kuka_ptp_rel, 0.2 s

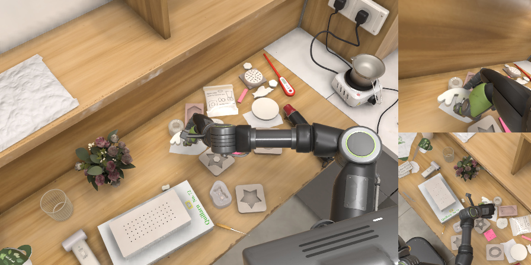R joints 119 57 59 108 62 58 -65, 588 -155 863, 31 39 -87, 72 -69 -5, 24, tips 16 22 113, 18 77 113, 6 50 61, -12 46 56, -26 45 52. Torso joints 634. Camera 117 170 1777, 42 -33 -84, -63 -78 -1

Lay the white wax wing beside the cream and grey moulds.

PTP_REL {A1 -3.71, A2 -0.81, A3 -1.69, A4 -2.25, A5 -4.25, A6 -2.04, A7 4.38}
GRIP(10.0)
